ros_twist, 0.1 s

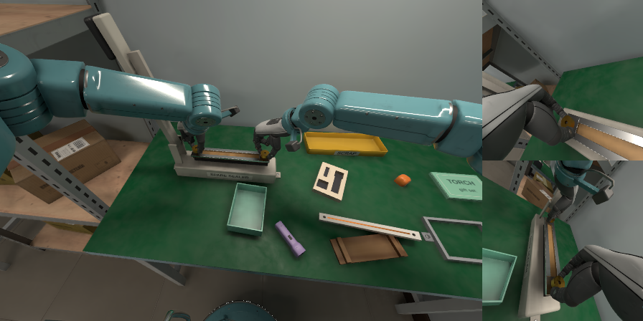R 548 -49 109, 0 -1 -100, 63 78 -1, 10, tips 15 29 124, 15 65 125, 6 44 68. L 561 166 110, 0 0 -100, -63 -77 0, 10, tips 14 -29 125, 15 -64 125, 6 -44 68. Base. Camera 157 4 512, 66 3 -75, 5 -100 0

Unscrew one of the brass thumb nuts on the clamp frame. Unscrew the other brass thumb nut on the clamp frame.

right_twist: {linear: {x: 0.008, y: 0.001, z: -0.007}, angular: {x: -0.06, y: -0.02, z: 1.50}}
right_gripper: {position: 0.000}
right_thumb: {thumb_x: 0.000, thumb_y: 0.000, thumb_z: 0.000}
right_index: {index_x: 0.000, index_y: 0.000, index_z: 0.000}
right_middle: {middle_x: 0.001, middle_y: 0.000, middle_z: -0.017}
left_twist: {linear: {x: 0.000, y: 0.000, z: 0.000}, angular: {x: -0.05, y: -0.01, z: 1.52}}
left_gripper: {position: 0.000}
left_thumb: {thumb_x: 0.000, thumb_y: 0.000, thumb_z: 0.000}
left_index: {index_x: 0.000, index_y: 0.000, index_z: 0.000}
left_middle: {middle_x: 0.000, middle_y: 0.000, middle_z: -0.018}
cmd_vel: {linear: {x: 0.000, y: 0.000}, angular: {z: 0.00}}
